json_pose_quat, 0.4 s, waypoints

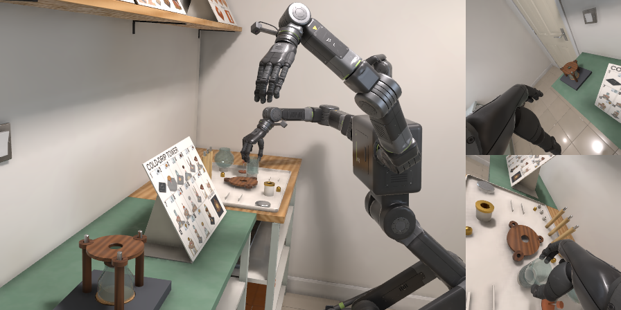R 472 -359 94, 2 1 -100, 82 58 2, 52, tips 15 11 125, 24 78 126, 6 78 126, -10 40 66, -22 39 59. L 519 481 467, 0 0 -100, -47 -88 0, 96, tips 15 12 123, 21 -106 124, 4 -106 125, -13 -107 122, -28 -104 102. Base. Camera 658 1709 597, -5 -97 -23, -100 3 6
{"right": {"position": [0.472, -0.359, 0.094], "rotation": [0.005, 0.460, 0.888, 0.008], "gripper": 0.052, "thumb": [0.015, 0.011, 0.125], "index": [0.024, 0.078, 0.126], "middle": [0.006, 0.078, 0.126], "ring": [-0.010, 0.040, 0.066], "little": [-0.022, 0.039, 0.059]}, "left": {"position": [0.519, 0.481, 0.467], "rotation": [0.001, -0.970, 0.244, -0.001], "gripper": 0.096, "thumb": [0.015, 0.012, 0.123], "index": [0.021, -0.106, 0.124], "middle": [0.004, -0.106, 0.125], "ring": [-0.013, -0.107, 0.122], "little": [-0.028, -0.104, 0.102]}, "base": [0.000, 0.000, 0.000]}

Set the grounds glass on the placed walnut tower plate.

{"right": {"position": [0.472, -0.359, 0.096], "gripper": 0.035, "thumb": [0.016, 0.031, 0.123], "index": [0.023, 0.070, 0.125], "middle": [0.006, 0.069, 0.124], "ring": [-0.010, 0.040, 0.063], "little": [-0.021, 0.040, 0.056]}}
